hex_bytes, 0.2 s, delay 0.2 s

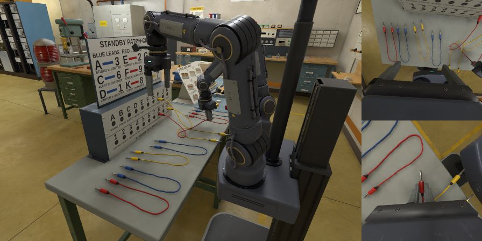R 171 481 1054, 23 96 13, 51 0 -86, 13. L -80 211 732, 0 100 0, 44 0 90, 110. Base. Camera 544, 0 43 90, 100 -1 0

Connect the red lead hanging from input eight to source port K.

7FB6FF7328D9815533FFF805801802800800800000800800800
